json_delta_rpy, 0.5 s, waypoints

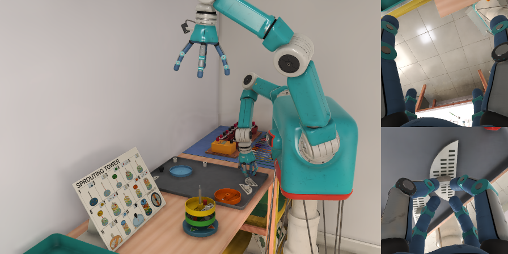R 202 -387 56, -15 -6 -99, -90 42 11, 22, tips 0 -18 123, 18 0 123, 0 18 123, -17 0 123. L 394 334 716, 9 0 -100, 0 -100 0, 126, tips 0 73 123, 73 0 123, 0 -73 123, -73 0 123. Base. Camera 327 1466 916, 9 -95 -31, -100 -8 -2

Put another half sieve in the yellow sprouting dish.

{"right": {"position": {"x": -4.2, "y": -0.6, "z": -30.9}, "rotation": {"roll": 0.0, "pitch": 0.0, "yaw": 0.5}, "thumb": {"thumb_x": 0.0, "thumb_y": -0.1, "thumb_z": 0.0}, "index": {"index_x": -0.3, "index_y": 0.0, "index_z": -0.1}, "middle": {"middle_x": 0.0, "middle_y": 0.3, "middle_z": -0.2}, "ring": {"ring_x": -0.6, "ring_y": 0.0, "ring_z": 0.0}}, "left": {"position": {"x": 0.4, "y": -0.1, "z": -0.2}}, "base": {"forward": 0.2, "left": 0.0, "turn_left": 0.0}}
